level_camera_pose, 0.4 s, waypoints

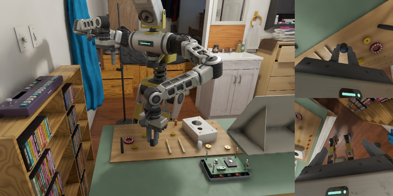R -235 242 1084, 0 100 0, -78 0 63, 110. L 20 497 680, 0 100 0, -79 0 61, 23. Base. Camera 569, 0 40 92, 100 0 0
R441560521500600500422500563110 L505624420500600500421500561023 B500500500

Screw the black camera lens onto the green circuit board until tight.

L529618412500600500400500501016
